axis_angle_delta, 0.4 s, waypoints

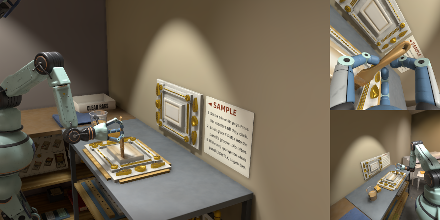R 479 -381 190, 100 1 -4, 2 -93 37, 21, tips 0 -22 133, 12 13 131, -14 7 130. Base. Camera -118 -1899 755, 46 84 -27, 88 -48 1

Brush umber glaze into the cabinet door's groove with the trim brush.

position: 0.0 -1.2 -0.1; rotation: -0.92 -0.01 -0.38 0.2; gripper: 0.6; thumb: 0.0 0.5 -0.3; index: 0.1 -0.4 0.0; middle: 0.1 -0.2 -0.1
base: 0.0 0.0 0.0
